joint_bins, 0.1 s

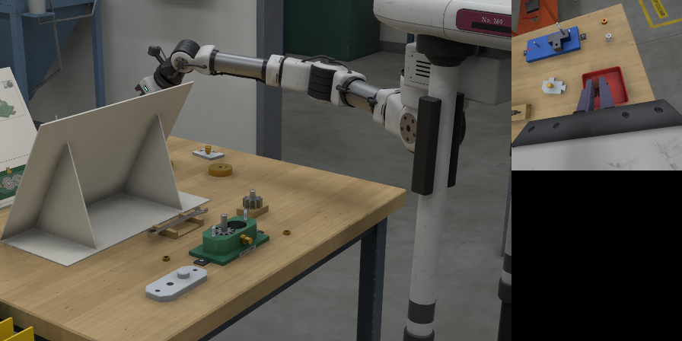R joints 17 91 -84 52 -112 53 28, 1066 138 109, 70 16 -69, 22 -98 -1, 11. Torso joints 597. Base. Camera -744 1331 683, 71 -62 -33, -66 -75 0

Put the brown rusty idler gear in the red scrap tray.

127 127 128 125 128 126 126 1 128 128 128 128
